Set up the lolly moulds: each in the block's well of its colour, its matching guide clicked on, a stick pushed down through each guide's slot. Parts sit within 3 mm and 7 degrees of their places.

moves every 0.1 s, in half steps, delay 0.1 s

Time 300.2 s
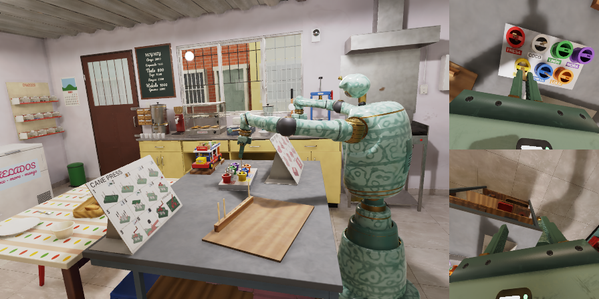C512 R643587773500600500597500523069e706543738 L519597623480598505524500597009e571547561

L500554498
L498564498e498522498
L500562498e498520500
L500554500
L500544498
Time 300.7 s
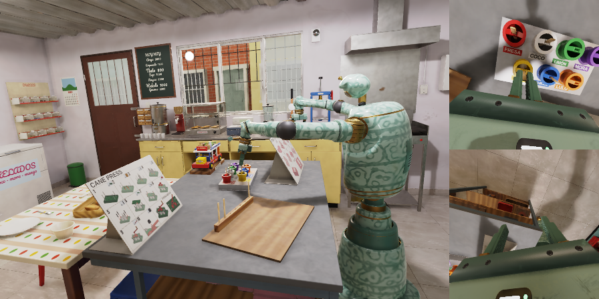C512 R644587773500600500597500523069e706543738 L519610623480598505524500597009e571551561

L500534498
L500520498
hold
hold
hold
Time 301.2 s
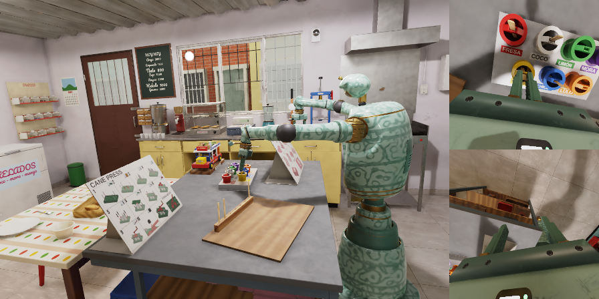C512 R644587773500600500597500523069e706543738 L519615623479598505524500597009e571554561

R504498496500496500460 L500506498
R510496492500490500460 L502502498500500500515
R518494487500480500460 L502500498
R527494479500472500500 L500498500
R533492477500470500500 L500484500
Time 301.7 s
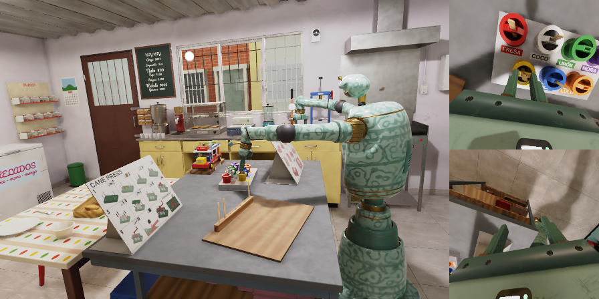C512 R646586770500600500594500534061e710543739 L519616623479598505524500597024e571554561

R535492477500468500481 L502470500
R533492475498468500500 L506448500500500498500
R533494475498468498500 L510430500500500494500
R535494475500466500500 L522418503496500488500
R535492477500466500500 L534416503495500482500
